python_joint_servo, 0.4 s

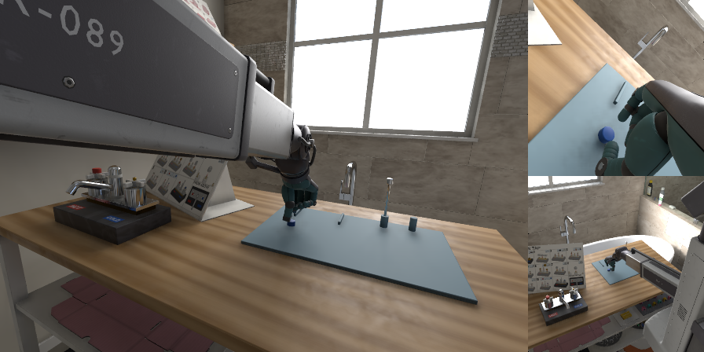R joints -8 79 134 2 -42 -3, 754 120 30, 0 0 -100, 99 17 0, 14, tips 17 25 104, 17 72 105, 6 36 87, -8 31 78, -19 32 70. Torso joints 705. Base. Camera 201 -141 273, 83 52 -22, 54 -84 3
arm.servo_j([-0.140, 1.383, 0.134, 0.035, -0.740, -0.050])
arm.gripper.move(0.014)
arm.move_thumb(0.017, 0.025, 0.104)
arm.move_index(0.017, 0.072, 0.105)
arm.move_middle(0.006, 0.036, 0.087)
arm.move_ring(-0.008, 0.031, 0.078)
arm.move_little(-0.019, 0.032, 0.070)
torso.move(0.705)
base.move(0.000, 0.000, 0.000)

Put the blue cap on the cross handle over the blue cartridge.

arm.servo_j([-0.141, 1.366, 0.138, 0.032, -0.723, -0.047])
arm.move_index(0.017, 0.071, 0.105)
arm.move_middle(0.006, 0.036, 0.086)
arm.move_little(-0.018, 0.032, 0.070)
